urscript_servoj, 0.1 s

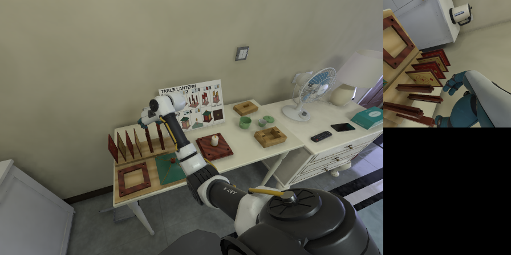R joints 36 6 88 30 -82 -75, 636 -212 240, 51 -19 -84, 35 94 0, 50, tips 15 14 124, 24 79 125, 6 80 125, -10 40 66, -21 39 59. Torso joints 445. Base. Head -34 43. Camera 61 -50 752, 60 -41 -69, -57 -82 0
servoj([0.6313, 0.1009, 1.5373, 0.5282, -1.4355, -1.3139])
rq_move(122)
set_thumb([0.015, 0.014, 0.124])
set_index([0.024, 0.079, 0.125])
set_middle([0.006, 0.080, 0.125])
set_ring([-0.010, 0.040, 0.066])
set_little([-0.021, 0.039, 0.059])
set_torso([0.445])
set_base([0.000, 0.000, 0.0000])
set_head([-0.6019, 0.7542])

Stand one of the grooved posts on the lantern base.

servoj([0.6575, 0.0439, 1.4261, 0.5208, -1.3817, -1.4127])
set_ring([-0.010, 0.040, 0.065])
set_base([0.000, 0.000, 0.0005])
